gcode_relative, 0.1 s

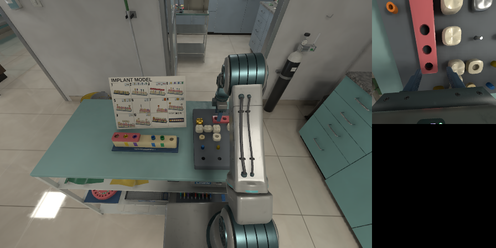R 632 -44 100, -2 0 -100, -100 2 2, 59. Base. Camera 2 149 737, 66 -1 -75, -2 -100 0

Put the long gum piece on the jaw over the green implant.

G91 G1 X2.3 Y-11.2 Z-5.0
